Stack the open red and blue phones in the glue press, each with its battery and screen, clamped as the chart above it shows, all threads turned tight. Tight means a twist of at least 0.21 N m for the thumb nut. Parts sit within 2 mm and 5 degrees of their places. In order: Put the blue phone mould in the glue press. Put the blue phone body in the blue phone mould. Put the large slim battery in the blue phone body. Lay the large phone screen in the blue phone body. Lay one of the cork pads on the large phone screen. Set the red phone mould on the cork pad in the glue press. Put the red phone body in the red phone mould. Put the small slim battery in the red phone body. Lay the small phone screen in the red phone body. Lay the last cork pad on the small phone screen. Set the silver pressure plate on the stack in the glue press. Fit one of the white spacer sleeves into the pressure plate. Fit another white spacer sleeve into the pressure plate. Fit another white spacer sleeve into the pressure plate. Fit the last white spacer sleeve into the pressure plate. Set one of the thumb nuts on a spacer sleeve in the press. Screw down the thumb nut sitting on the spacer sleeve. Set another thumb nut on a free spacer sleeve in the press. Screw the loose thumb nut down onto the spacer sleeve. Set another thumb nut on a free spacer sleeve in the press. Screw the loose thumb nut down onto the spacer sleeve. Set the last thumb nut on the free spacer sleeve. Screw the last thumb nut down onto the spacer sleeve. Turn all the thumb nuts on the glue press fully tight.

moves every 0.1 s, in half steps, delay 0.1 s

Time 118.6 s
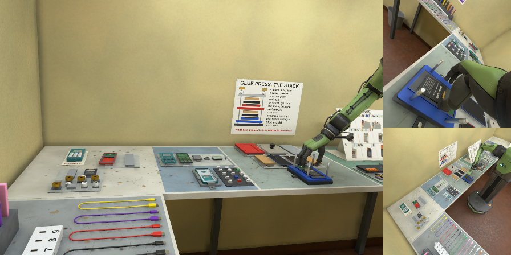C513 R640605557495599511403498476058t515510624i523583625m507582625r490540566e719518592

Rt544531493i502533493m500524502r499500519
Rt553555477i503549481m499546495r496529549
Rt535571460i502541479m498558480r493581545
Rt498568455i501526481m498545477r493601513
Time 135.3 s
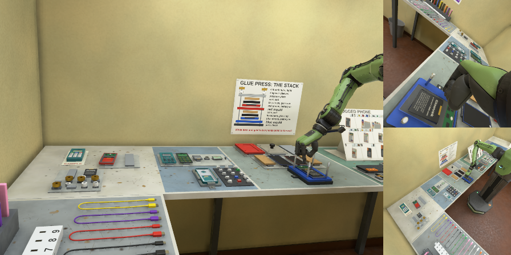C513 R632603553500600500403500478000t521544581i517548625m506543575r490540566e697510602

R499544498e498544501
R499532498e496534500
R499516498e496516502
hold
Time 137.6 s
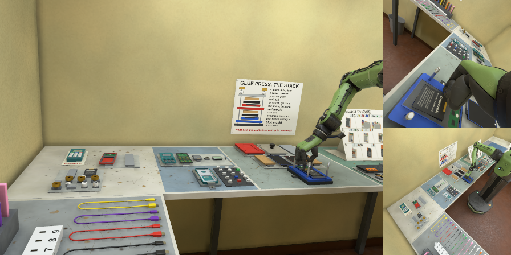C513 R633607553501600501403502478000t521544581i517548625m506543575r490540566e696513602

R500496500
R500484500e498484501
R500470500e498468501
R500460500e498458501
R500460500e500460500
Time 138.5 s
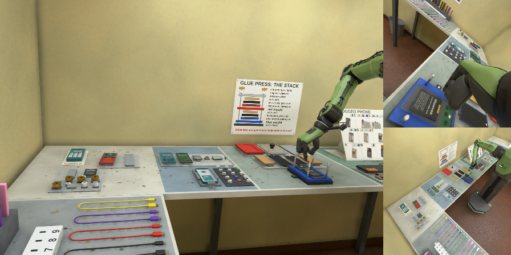C513 R633597553501600501403501478000t521544581i517548625m506543575r490540566e696504602

hold
R508512508
R514526516498500501500
R518534520
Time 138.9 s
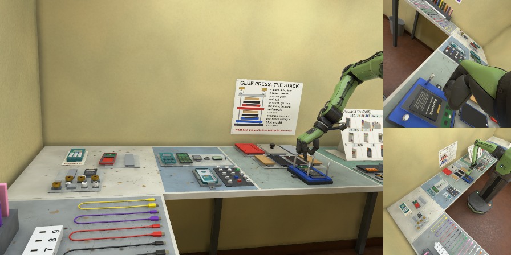C513 R634599554501600501402502478000t521544581i517548625m506543575r490540566e699506602

R519534522
R516528517498500501500
R512520512
R507510506
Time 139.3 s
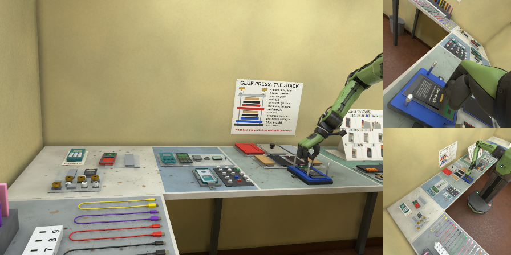C513 R638606558500600500403500478000t521544581i517548625m506543575r490540566e706510600

hold
R500500500
hold
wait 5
R489484490
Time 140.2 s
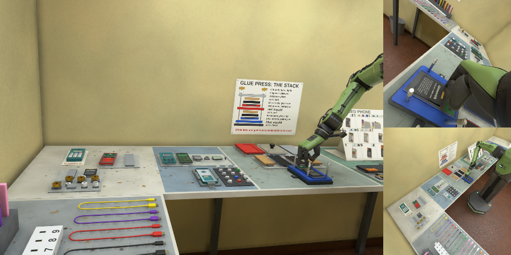C513 R638607559501600500402500478000t521544581i517548625m506543575r490540566e706510599

R478470481
R475464478
R479468479
R485472481
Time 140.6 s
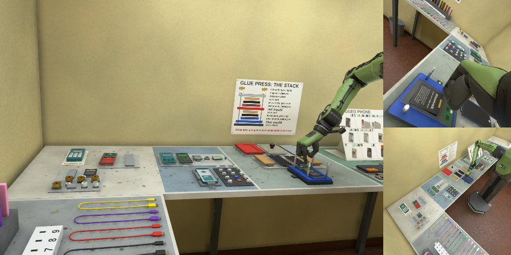C513 R634600555501600500403500478000t521544581i517548625m506543575r490540566e699506602

R489478485
R494488492
hold
R500500500
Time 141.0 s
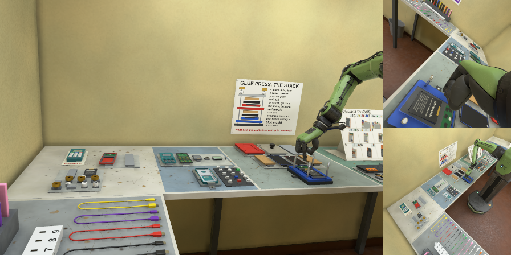C513 R632597553501600500402500478000t521544581i517548625m506543575r490540566e696504602

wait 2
R500510500e504514500
R500526500e504530500
R500542500e508544499
R499548498e508550499
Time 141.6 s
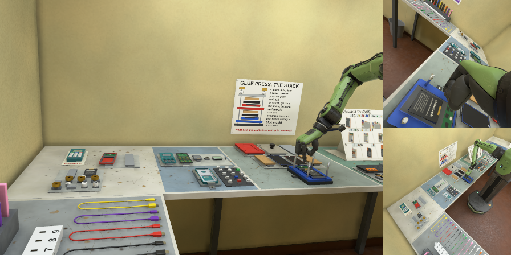C513 R632601553500600500402500478000t521544581i517548625m506543575r490540566e697509602

R497546499e502548499
R497536499e494536501
R499520498e496520502
hold
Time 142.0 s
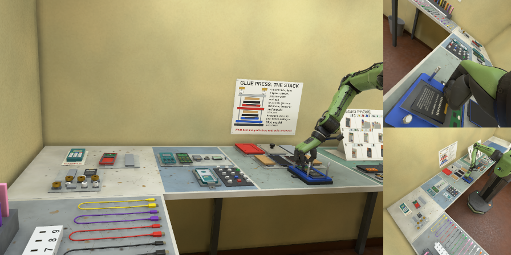C513 R632610553500600500402500478000t521544581i517548625m506543575r490540566e696517602

hold
hold
R503500501502500499500
R504502500
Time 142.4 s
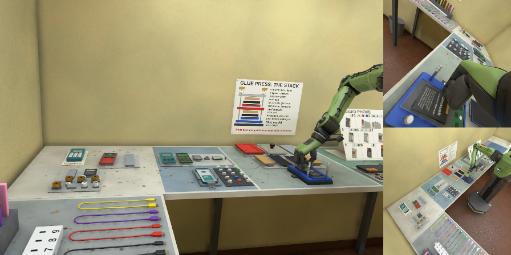C513 R632610553500600500402500478000t521544581i517548625m506543575r490540566e696517602

R504502500502500499500
R504500500
R504500500502500499500
hold
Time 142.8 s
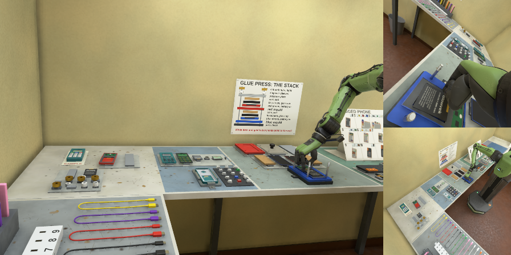C513 R633610553501600501402501478000t521544581i517548625m506543575r490540566e696517602

hold
hold
R500496500
R500488500e496484502
R500480500e496478502
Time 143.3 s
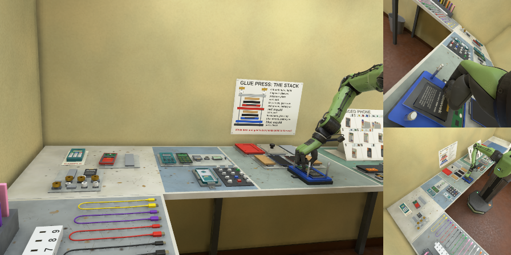C513 R633610553501600501402501478000t521544581i517548625m506543575r490540566e696516602

R500482500e498480501
hold
hold
R500500500
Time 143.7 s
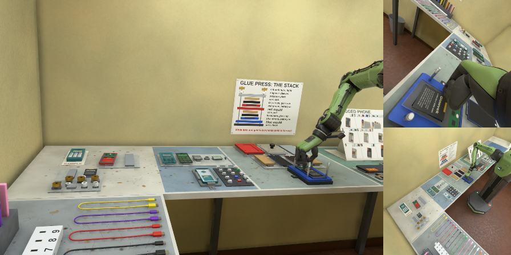C513 R633607553501600501403501478000t521544581i517548625m506543575r490540566e696513602

hold
hold
R500496500
R500484500e498482501
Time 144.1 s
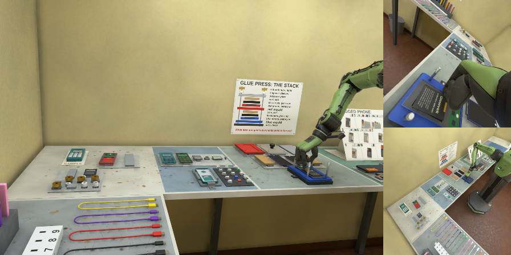C513 R633606553501600501402501478000t521544581i517548625m506543575r490540566e696513602

R500468500e498466501
R502460499e498458501
R502462499e500460500
R502472499e500472500
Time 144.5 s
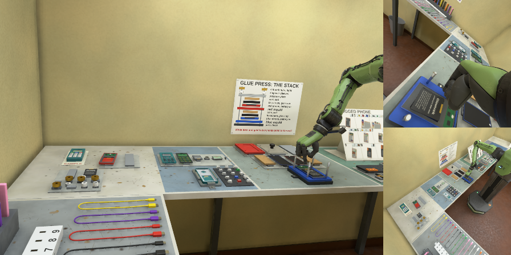C513 R633599553501600501403502478000t521544581i517548625m506543575r490540566e696506602

hold
hold
hold
R500500500500500500500
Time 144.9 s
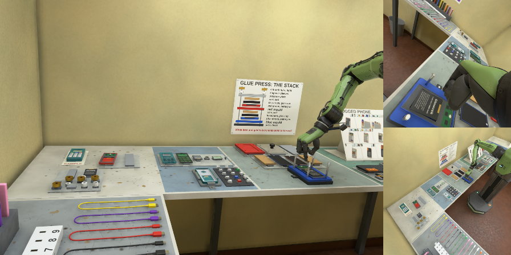C513 R634598553501600501402502478000t521544581i517548625m506543575r490540566e696504602

hold
R502504504
R507516510
R513528518498500501500
R518534520
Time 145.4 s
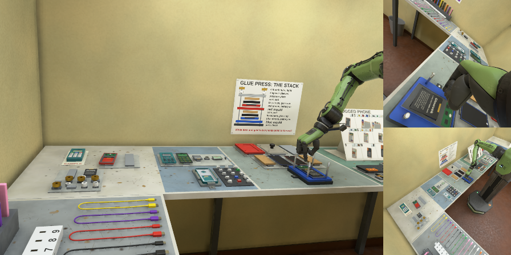C513 R634600555501600501403501478000t521544581i517548625m506543575r490540566e700507601

R520532520498500501500
R515526515
R511518510
R504510505501500502500
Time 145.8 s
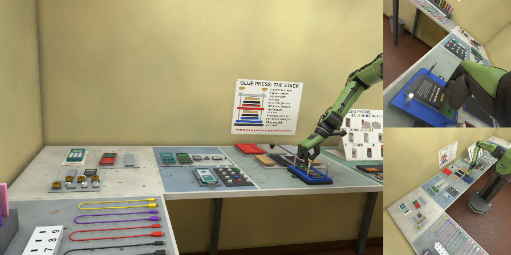C513 R638606558501600500402501478000t521544581i517548625m506543575r490540566e706510599

hold
R499500498500500500500
hold
hold
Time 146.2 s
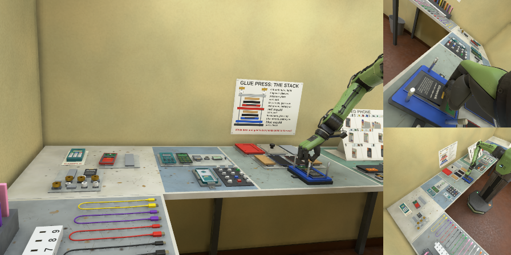C513 R638607559500600500403500478000t521544581i517548625m506543575r490540566e707511599

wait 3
R500500500
hold
hold
R500498500
R500494500
R499492498
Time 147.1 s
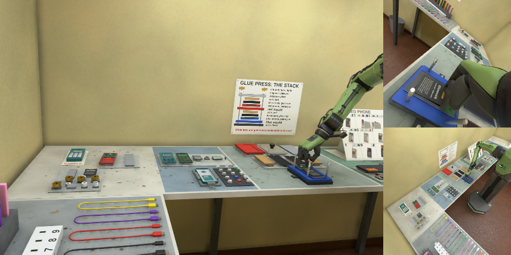C513 R638607559500600500403500478000t521544581i517548625m506543575r490540566e707511599

hold
hold
hold
R506502493503504503500
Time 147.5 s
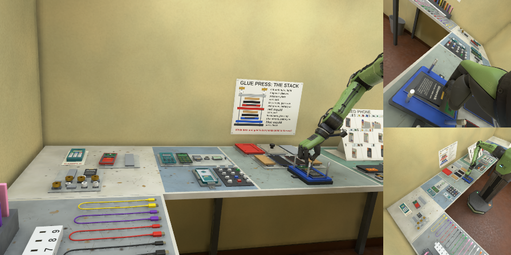C513 R638606559500600500402500478000t521544581i517548625m506543575r490540566e706510599

R511504486509508505500
R516504477511510506500
R516504471511508504500
R512502473508508503500
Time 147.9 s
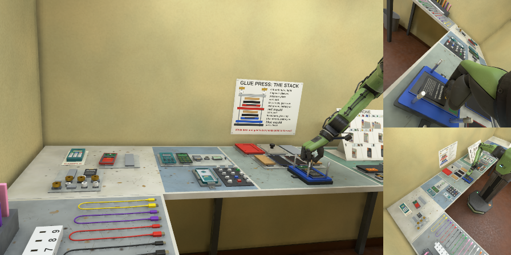C513 R641607555497600507401498484000t521544581i517548625m506543575r490540566e719521591

R508502479507506501500
R503500488
R503500497
hold
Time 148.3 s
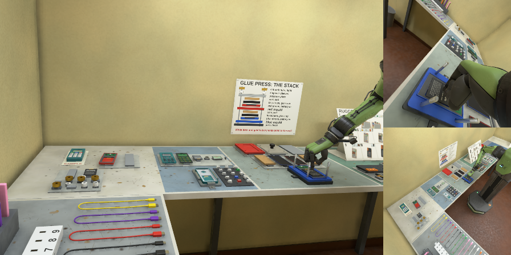C513 R642607552497599510401498486000t521544581i517548625m506543575r490540566e725527586

hold
hold
Rt500500508i499509503m500500504
Rt498492529i500525505m499505522
Rt496468542i502542503m499528543
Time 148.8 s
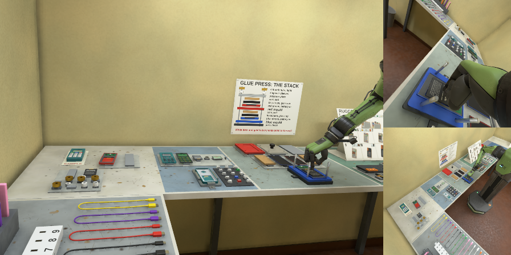C513 R642607552497599510401499486000t521544585i517552626m506543577r490540566e725527586

Rt495449534i504547498m500552544
Rt496454516i505534496m501552527
Rt498471500i503519495
Rt499488497i504509497m501518500
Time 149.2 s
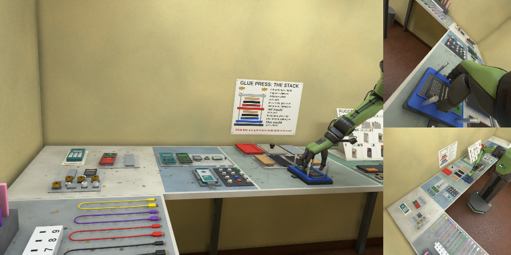C513 R642607552497599510401499486087t515495625i521600626m506594625r490540566e725527586

hold
Ri502504499
Rm500502500
hold
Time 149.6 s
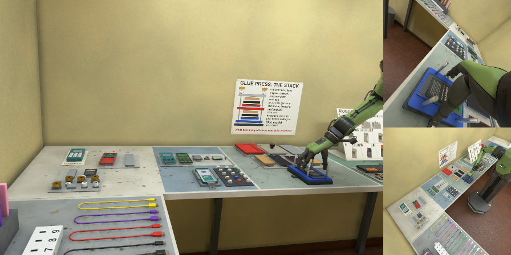C513 R642607552497599510401499486096t515488623i524603625m506606625r490540566e725527586

Rt500508501i500497500m500496500
Rt500517502i500488501m500488500
Rt500517501i500488500m500488500
Rt500514500i500492499m500488500
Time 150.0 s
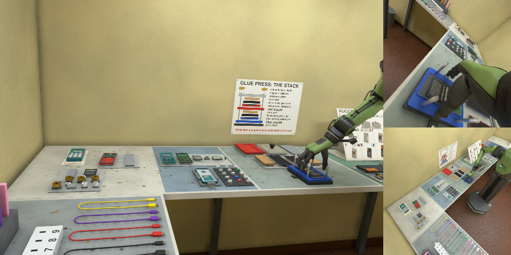C513 R642607552497599510401499486084t515499624i523596627m506599625r490540566e725527586

Rt500505500i500492499m500488500
Rt500505500i500495500m500494500
Ri500495500m500495500
Ri500499500m500499500
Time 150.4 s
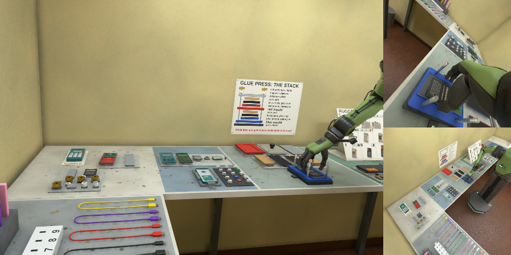C513 R642607552497599510401499486064t515508624i523587625m506587625r490540566e725527586

Rt500505500i500498500m500498500r500500498
Rt500501500i500499500r501500500
Rt500504500i500497500m500498500r500500499
Rt500498500r500500501
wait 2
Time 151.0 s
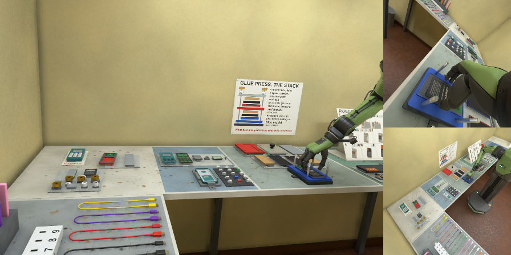C513 R642607552497599510401499486058t515511624i523583625m506584625r490540566e725527586

R502500499498500501500
hold
hold
R501500502
R501500502500500500500
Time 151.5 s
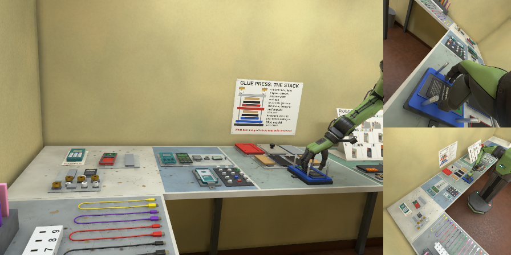C513 R642607552497600509401498486058t515511624i523583625m506584625r490540566e724527586

hold
hold
R500506500
R500514500e502514499
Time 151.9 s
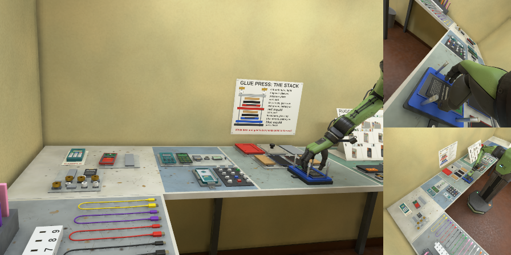C513 R642608552497600509401498486058t515511624i523583625m506584625r490540566e725527586

R499514498e499514503
R499508498
hold
hold
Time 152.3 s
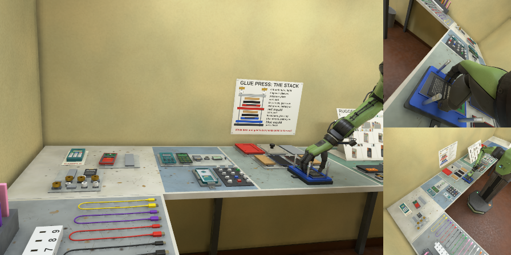C513 R642610552497600509401498486058t515511624i523583625m506584625r490540566e724529586

hold
hold
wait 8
R500502500
hold
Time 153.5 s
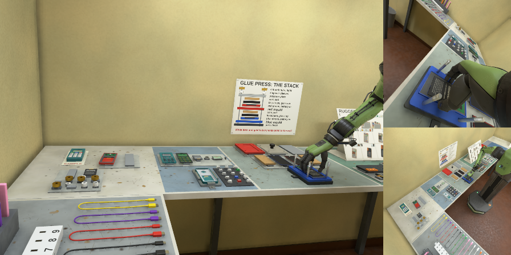C513 R642610552497600509401498486058t515511624i523583625m506584625r490540566e725529586

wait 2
Ri500499500m500499500
Rt501505500i500498500m500498500r500500499
Rr500500497
Ri500498500m500498500
Rt500504500i500497500m500498500r500500497
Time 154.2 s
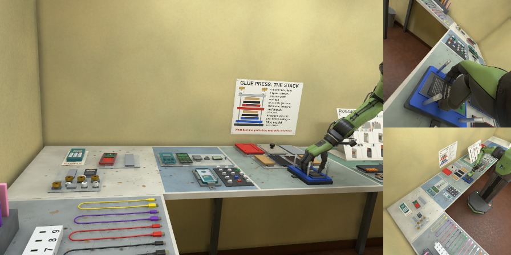C513 R642610552497600509401498486054t515513624i523582625m506582625r490540564e725529586

Ri500497500m500498500r500501498
Rt500503500i500497500m500498500r500501498
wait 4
R500500500
hold
hold
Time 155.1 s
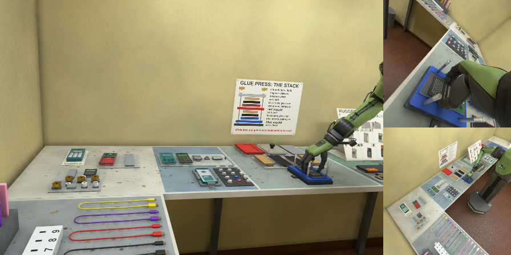C513 R642610552497600509401498486050t515516624i524581625m506579625r490541561e725529586

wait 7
R500498500
hold
hold
hold
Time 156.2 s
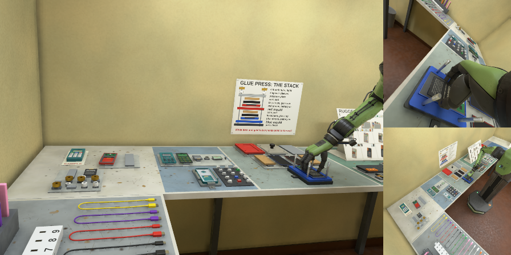C513 R642610552497600509401498486050t515516624i524581625m506579625r490541561e724529586

hold
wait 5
R500498500
hold
hold
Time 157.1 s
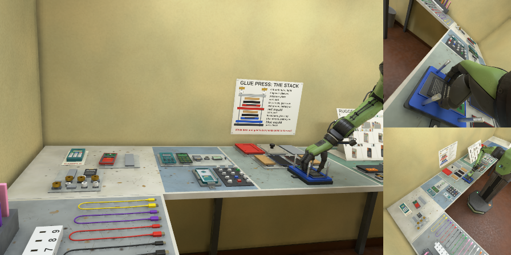C513 R642609552497600509401499486048t515516624i523579625m506579625r490541561e724528587

hold
Rt500503500i500497500m500498500
hold
Ri500498500
hold
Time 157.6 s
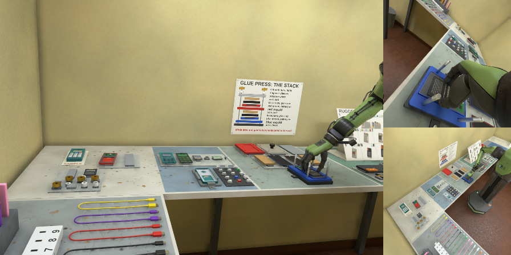C513 R642609552497600509401499486044t515518624i523576625m506577625r490541561e724528587

hold
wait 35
R500498500
hold
Rt500503500i500498500m500498500
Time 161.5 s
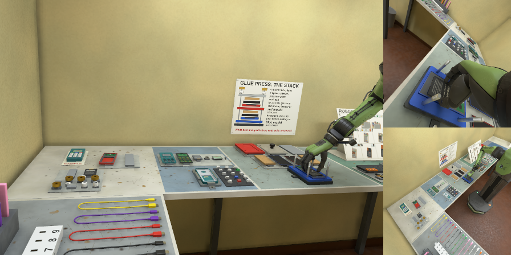C513 R642609552497600509401499486043t515519624i523576625m506577625r490541561e724528587

hold
Ri500496500m500495500r500499505
Rt500502500i500499500m500499500
Rt500503500i500499500m500499500r500499502
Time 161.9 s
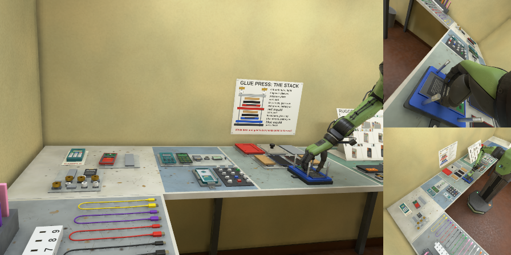C513 R642609552497600509401499486038t515521624i523573625m506574625r490541563e724528587

Ri500496500m500496500r500500502
Rt500503500i500498500m500498500r500500499
Rt500501500i500498500r500500501
Rt500502500i500499500m500499500
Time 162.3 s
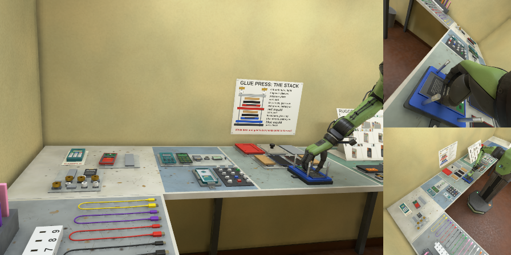C513 R642609552497600509401499486032t515524625i523570625m506572625r490540565e724528587

Rt500503499i500498500r500500499
Rt500501500i501500500m501500500r500500501
Rt500499500i500499500m500499500
Rm500499500
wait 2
R500496500
R500486500e501486497
